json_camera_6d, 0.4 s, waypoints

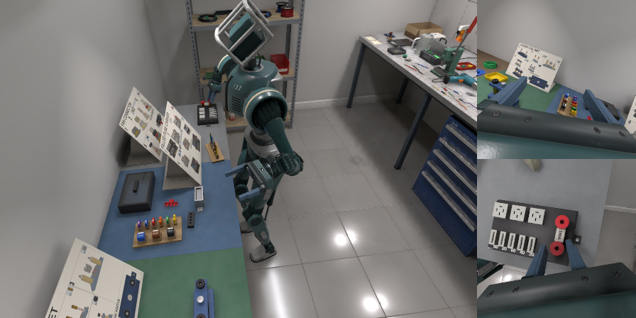R -192 -402 1939, -34 83 44, -49 -55 68, 36. L -12 91 998, -91 35 -24, -42 -62 67, 110. Base. Camera 1029, -4 -76 -65
{"right": {"position": [-0.192, -0.402, 1.939], "rotation": [-0.804, -0.019, -0.594, -0.486, -0.555, 0.675], "gripper": 0.036}, "left": {"position": [-0.012, 0.091, 0.998], "rotation": [-0.082, -0.706, -0.704, -0.417, -0.617, 0.667], "gripper": 0.110}, "base": [0.000, 0.000, 0.000]}

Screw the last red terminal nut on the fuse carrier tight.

{"right": {"position": [-0.195, -0.401, 1.939], "rotation": [-0.871, 0.348, -0.348, -0.490, -0.549, 0.677], "gripper": 0.036}, "left": {"position": [-0.012, 0.091, 0.998], "rotation": [-0.082, -0.706, -0.704, -0.417, -0.617, 0.667], "gripper": 0.110}, "base": [0.000, 0.000, 0.000]}
